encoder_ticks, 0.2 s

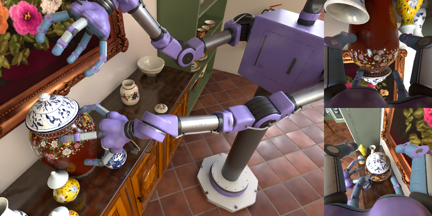R joints 76 5 66 49 -105 158, 894 -257 1412, 82 19 -55, -21 -78 -59, 147, tips 0 -87 179, 78 0 179, 0 79 179, -80 0 179. L joints 67 -19 35 44 -51 -72, 935 -147 1160, 67 -64 -38, 29 70 -65, 159, tips 0 89 179, 90 0 179, 0 -89 179, -89 0 179. Camera 941 350 1701, -40 -60 -69, -84 55 0
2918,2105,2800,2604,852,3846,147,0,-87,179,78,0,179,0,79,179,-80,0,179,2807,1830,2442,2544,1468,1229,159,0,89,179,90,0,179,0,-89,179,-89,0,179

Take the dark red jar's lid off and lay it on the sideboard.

2918,2105,2800,2605,852,3846,128,0,-78,179,66,0,179,0,67,179,-69,0,179,2823,1816,2402,2530,1503,1220,159,0,90,179,90,0,179,0,-89,179,-89,0,179
